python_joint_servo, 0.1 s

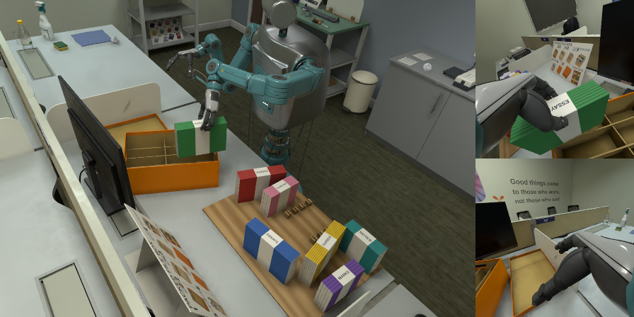R joints 27 6 -1 143 1 -101 61, 496 -222 1062, 56 45 -70, 71 -69 12, 96, tips 15 -12 123, 21 106 124, 4 106 125. L joints 112 32 -100 104 64 -109 156, 560 222 1062, 40 -3 -92, -12 -99 -2, 44, tips 14 -18 124, 21 -77 125, 3 -78 125. Torso joints 295. Base. Camera 995 1278 1862, -38 -66 -65, -89 45 7
right.servo_j([0.470, 0.109, -0.020, 2.502, 0.015, -1.769, 1.058])
right.gripper.move(0.096)
right.move_thumb(0.015, -0.012, 0.123)
right.move_index(0.021, 0.106, 0.124)
right.move_middle(0.004, 0.106, 0.125)
left.servo_j([1.949, 0.563, -1.748, 1.809, 1.115, -1.908, 2.720])
left.gripper.move(0.044)
left.move_thumb(0.014, -0.018, 0.124)
left.move_index(0.021, -0.077, 0.125)
left.move_middle(0.003, -0.078, 0.125)
torso.move(0.295)
base.move(0.000, 0.000, 0.000)

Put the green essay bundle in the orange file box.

right.servo_j([0.468, 0.110, -0.018, 2.503, 0.018, -1.768, 1.058])
left.servo_j([1.945, 0.429, -1.739, 1.732, 1.127, -1.894, 2.713])
left.gripper.move(0.029)
left.move_thumb(0.018, -0.049, 0.115)
left.move_index(0.020, -0.055, 0.120)
left.move_middle(0.004, -0.066, 0.122)
